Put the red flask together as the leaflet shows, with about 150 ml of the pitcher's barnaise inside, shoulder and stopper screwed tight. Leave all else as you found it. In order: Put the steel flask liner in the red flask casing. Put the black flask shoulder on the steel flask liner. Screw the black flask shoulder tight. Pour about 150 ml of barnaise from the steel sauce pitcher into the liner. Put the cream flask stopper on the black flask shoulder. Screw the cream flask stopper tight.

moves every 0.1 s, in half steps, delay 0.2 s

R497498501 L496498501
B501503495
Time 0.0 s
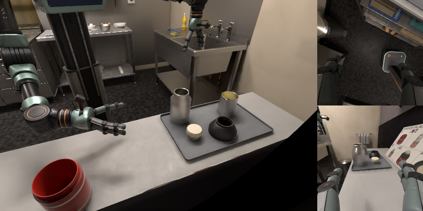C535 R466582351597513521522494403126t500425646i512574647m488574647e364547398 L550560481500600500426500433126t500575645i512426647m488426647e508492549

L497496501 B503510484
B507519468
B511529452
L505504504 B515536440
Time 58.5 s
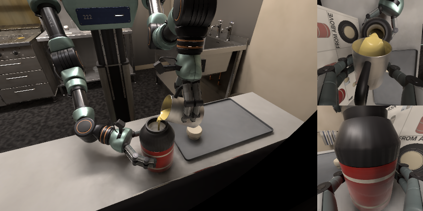C535 R496598331597513479479500402096t500442646i512555647m488555647e407552406 L516562333497599486481513597066t500543646i512460647m488459647e501531414

hold
L497494501501500496500
hold
Rm500471499 L497494501499500497500
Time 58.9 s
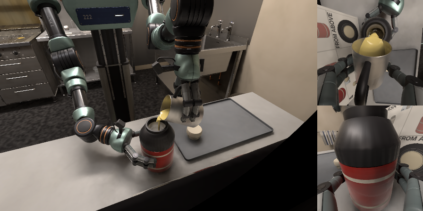C535 R496598331597513479479500402096t500442646i512555647m488555647e407552406 L516562333499599487481513597066t500543646i512460647m488459647e500532414

L499496504499500497500
L497496503501500496500
L497494503501500496500
hold
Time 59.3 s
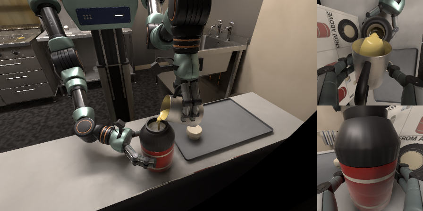C535 R496598331597513479479500402096t500442646i512555647m488555647e407552406 L516561333501599487482513597066t500543646i512460647m488459647e499532414

hold
hold
L499496502
hold
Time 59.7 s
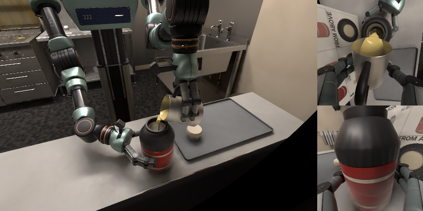C535 R496598331597513479479500402096t500442646i512555647m488555647e407552406 L515561333503599487482513597066t500543646i512460647m488459647e498531414

hold
hold
hold
L497492503500500494500
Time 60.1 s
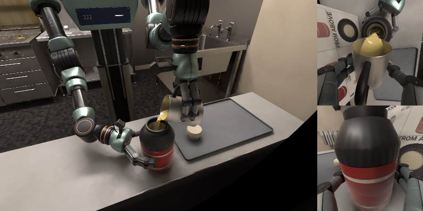C535 R496598331597513479479500402096t500442646i512555647m488555647e407552406 L515561333503599487482513597066t500543646i512460647m488459647e498531414

L495490503501500490500
L493490502501502490500
L496492501502502492500
L497494501502500494500
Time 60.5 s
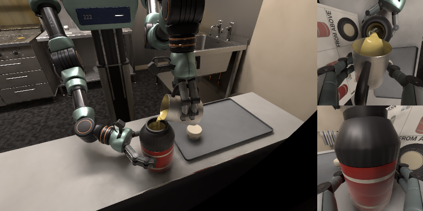C535 R496598331597513479479500402096t500442646i512555647m488555647e407552406 L515560333507599488482513598066t500543646i512460647m488459647e497531414

L497494501500500494500
L497494503
L497494503501500496500
L497494503501500496500
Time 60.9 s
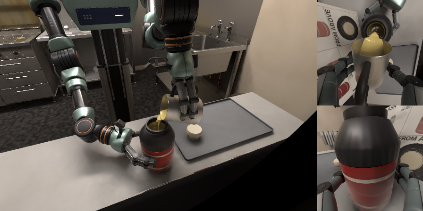C535 R496598331597513479479500402096t500442646i512555647m488555647e407552406 L515560333511599488484514598066t500543646i512460647m488459647e495531413

hold
L497496501501500498500
L499496502
L503500503498500508500
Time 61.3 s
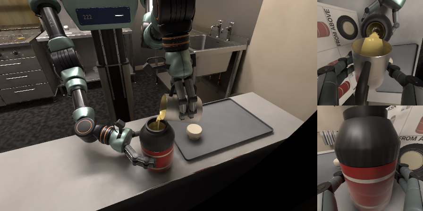C535 R496598331597513479479500402096t500442646i512555647m488555647e407552406 L514559333513599489484513598066t500543646i512460647m488459647e494530413

L507506504496500518500
L511510506495500528500
L513512504494500536500
L513514504494500538500
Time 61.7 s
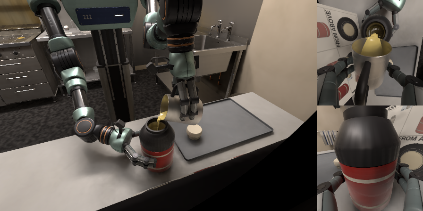C535 R496598331597513479479500402096t500442646i512555647m488555647e407552406 L515561333505599488483513598066t500543646i512460647m488459647e496531413

L511512504494500538500
L507512504494500538500
L505510504495500534500
L503506503498500520500
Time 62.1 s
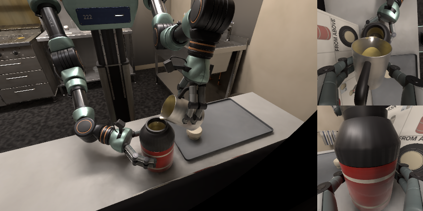C535 R496598331597513479479500402096t500442646i512555647m488555647e407552406 L517563333482597485480512597066t500543646i512460647m488459647e507532416

hold
hold
hold
L497496503500500500500
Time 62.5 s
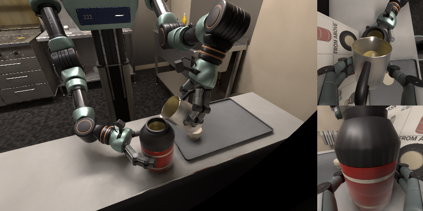C535 R496598331597513479478500402096t500442646i512555647m488555647e407552406 L518565333467593483478510597066t500543646i512460647m488459647e513531417

hold
hold
L499498502
hold
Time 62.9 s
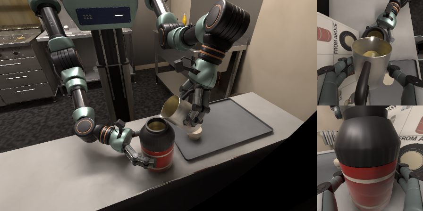C535 R496598331597513479479500402096t500442646i512555647m488555647e407552406 L517565333467593483478510597066t500543646i512460647m488459647e513532417

hold
hold
hold
hold
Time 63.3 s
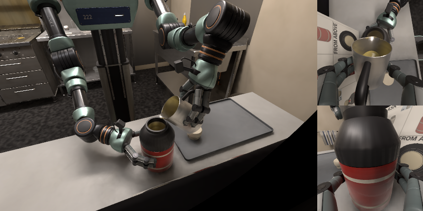C535 R496598331597513479479500402096t500442646i512555647m488555647e407552406 L517565333467593483478510597066t500543646i512460647m488459647e513531417

hold
hold
hold
hold
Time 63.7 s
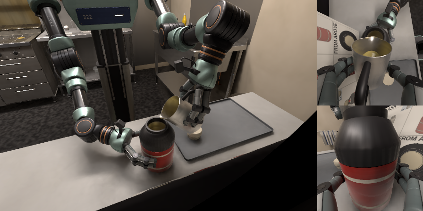C535 R496598331597513479479500402096t500442646i512555647m488555647e407552406 L517565333467593483478510597066t500543646i512460647m488459647e513531417

L517496518496496507500
L537496535493490515500
L560502554491484522500
L570508561489482526500
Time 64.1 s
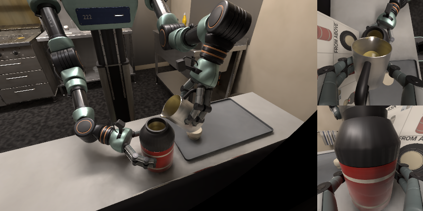C535 R496598331597513479479500402096t500442646i512555647m488555647e407552406 L520565335464591481476511596066t500543646i512460647m488459647e514533418

L575518567489482528500
L576526569486480529500
L574530571485480527500
L575532573486480525500
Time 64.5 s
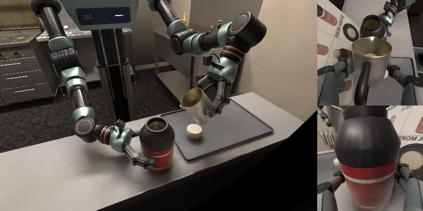C535 R496598331597513479478500402096t500442646i512555647m488555647e407552406 L532567345453583470463512592066t500543646i512460647m488459647e528541433

L571532574486478525500
L565534570486476525500
L560540572487476525500
L555542571488476523500
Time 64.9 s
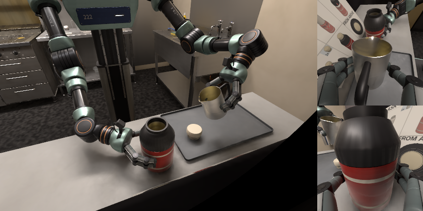C535 R496598331597513479479500402096t500442646i512555647m488555647e406552406 L549575361444568453445513583066t500543646i512460647m488459647e542545455

L555544571488474523500
L553544570487472521500
L550542571487470521500
L548540571487470521500
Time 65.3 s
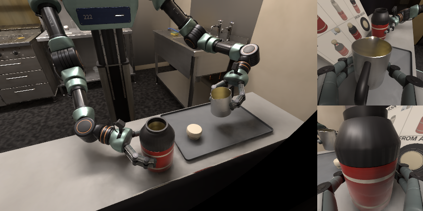C535 R496598331597513479478500402096t500442646i512555647m488555647e407552405 L562584375444554437430509570066t500543646i512460647m488459647e549545475

L548536571487472519500
L543532567488472517500
L534536556491478514500
L522538537493484508500
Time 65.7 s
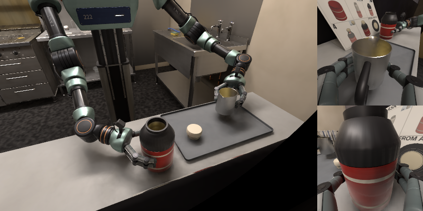C535 R496598331597513479478500402096t500442646i512555647m488555647e407552405 L573593389452540422416503553066t500543646i512460647m488459647e551543489

L509532518496492505500
L498520506
L496506499
L497502501
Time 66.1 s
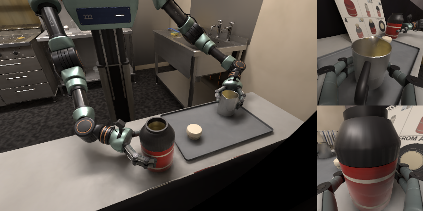C535 R496598331597513479478500402096t500442646i512555647m488555647e407552405 L578600395458534416411500545066t500543646i512460647m488459647e549544492

hold
hold
L497498501t500474494i500522496m500523496
L497498501498500499500t500491499i500507499m500508499
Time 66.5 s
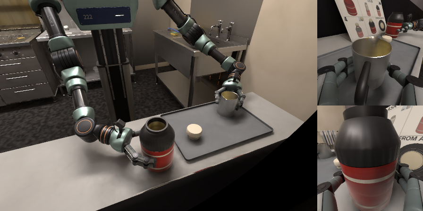C535 R496598331597513479478500402096t500442646i512555647m488555647e407552405 L578601395458534416411500545066t500543646i512460647m488458647e549545491

Lt500501500i500499500m500499500
Lt500502500i500498500m500498500
Lt500503500i500497500m500497500
L499494504t500503500i500496500m500496500
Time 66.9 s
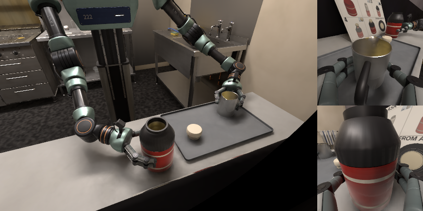C535 R496598331597513479478500402096t500442646i512555647m488555647e407552405 L578601395458533416411500545070t500545645i512458647m488457647e549545491

L504474514t500507500i500492500m500492500
L510450527t500505500m500494500
L516426541m500497500
L517410545503500499500
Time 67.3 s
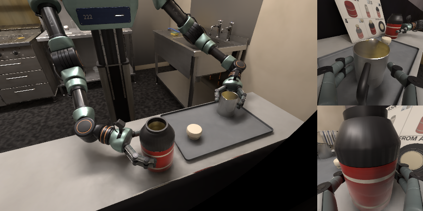C535 R496598331597513479479500402096t500442646i512555647m488555647e407552405 L579598397458533416411500545081t500550645i512452647m488451647e549544493

L499408529513504498500
L475416505523506495500
L451438477530508493500
L438460463534510492500
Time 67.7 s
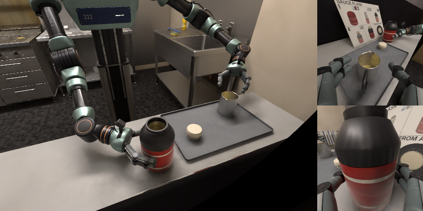C535 R496598331597513479478500402096t500442646i512555647m488555647e407552405 L581581404457540419411499546085t500551645i512449647m488450647e559526506

L440476457532508494500
L449488456528504492500
L452494455528502492500
L453502451528498490500
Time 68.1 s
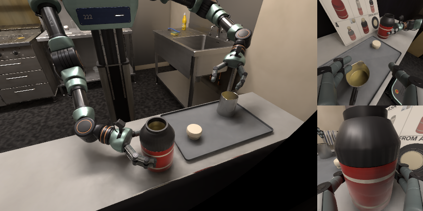C535 R496598331597513479479500402096t500442646i512555647m488555647e407552405 L569574396456559432414493550085t500551645i512449647m488450647e565512505

L452510446529496488500
L452518442530494485500
L451524438533492483500
L451528438535488484500
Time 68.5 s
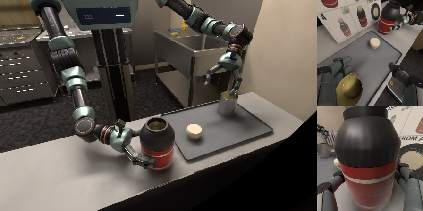C535 R496598331597513479478500402096t500442646i512555647m488555647e407552405 L560576386461574445413489547085t500551645i512449647m488450647e559531496

L451530438535486484500
L452530442535486482500
L454528449533486482500
L455526451533484482500
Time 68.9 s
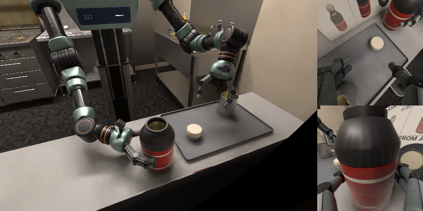C535 R496598331597513479478500402096t500442646i512555647m488555647e407552405 L550583373473589462408488537085t500552645i512449647m488450647e543550471

L454526453531484483500
L452522455532484481500
L454520460532484481500
L459516465526486483500
